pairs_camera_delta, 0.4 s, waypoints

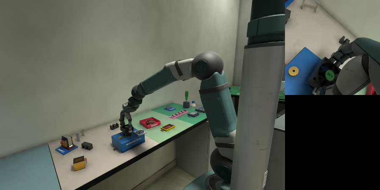R -94 185 837, 4 99 11, -62 -6 78, 51, tips 14 12 125, 24 79 125, 7 79 125. Camera 469, -5 -97 -22

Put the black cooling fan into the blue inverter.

position x=+0 y=+5 z=+1 rotation rx=+0.4 ry=-0.1 rz=+0.1 grip=-14 thumb thumb_x=+5 thumb_y=+42 thumb_z=-12 index index_x=-2 index_y=-19 index_z=-3 middle middle_x=-1 middle_y=-18 middle_z=-5
